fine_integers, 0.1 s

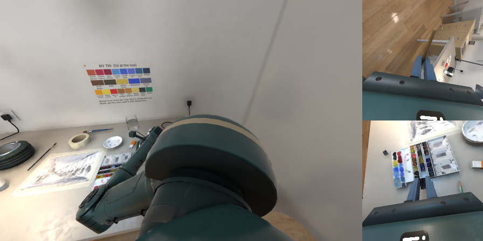R 401 -399 65, 63 32 -71, 44 -90 -1, 16. L 396 395 228, 71 -2 -70, 64 -39 66, 8. Base. Head -74 33. Camera 53 -86 566, 23 -81 -55, -96 -27 0
40135,-39881,6538,-26794,-6176,-10943,1592,39572,39468,22817,21322,13988,8688,832,0,0,0,-12963,5794

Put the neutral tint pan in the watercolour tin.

40379,-39835,6388,-26710,-6106,-10973,5,39570,39470,22822,21321,13988,8688,0,7,11,1,-12960,5794
